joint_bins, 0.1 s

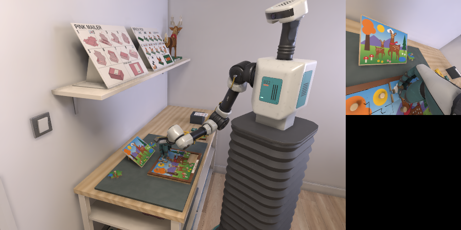R joints -11 24 98 -13 -97 105, 279 -468 56, 0 -1 -100, -23 -97 1, 4, tips 15 37 124, 24 55 125, 7 57 125, -10 41 59, -21 40 53. Torso joints 431. Base. Camera 971 403 742, -61 -71 -36, -76 65 1

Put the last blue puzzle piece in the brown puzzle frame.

129 127 127 127 128 127 0 128 128 128 128 128 128 128 128 128 128 128 128 128 128 128 128 128 128 128
